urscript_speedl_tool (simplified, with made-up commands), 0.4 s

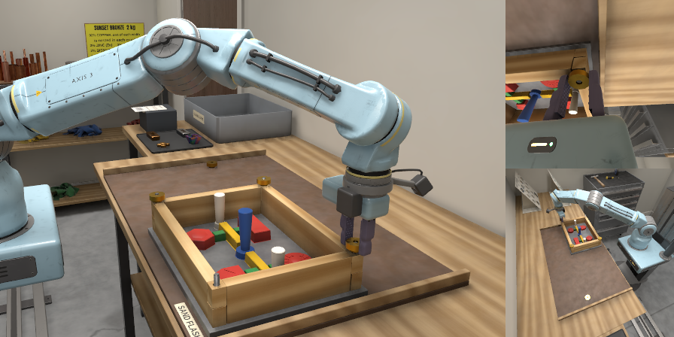R 166 343 667, 1 100 0, 52 0 -86, 29. Base. Camera 445, 0 32 95, 100 -1 0

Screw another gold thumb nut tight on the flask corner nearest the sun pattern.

speedl(in_tool([-0.025, -0.009, 0.001, 0.01, 0.01, 1.90]), a=5)
rq_move(170)
set_base([0.000, 0.000, 0.000])
